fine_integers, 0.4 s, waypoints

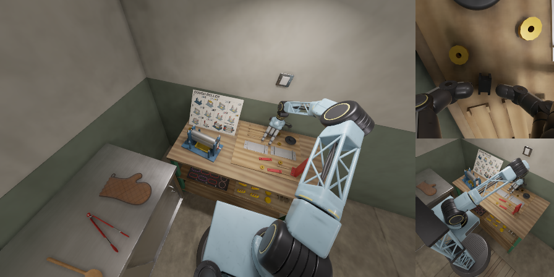R 893 -61 890, -1 0 -100, -94 35 1, 35, tips 0 -30 158, 30 125 157, 0 28 160, -30 118 163. Base. Head 17 52. Camera 13 248 1775, 59 17 -79, 29 -96 1
89342,-6113,88951,17820,-25763,-25,3471,0,-3025,15773,3034,12456,15698,0,2776,16024,-3034,11799,16278,0,0,0,2893,9013

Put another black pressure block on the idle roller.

89300,-6140,88555,17829,-25773,1,3490,0,-2991,15759,3034,12441,15671,0,2822,16023,-3034,12432,15650,-5,2,0,2874,9012
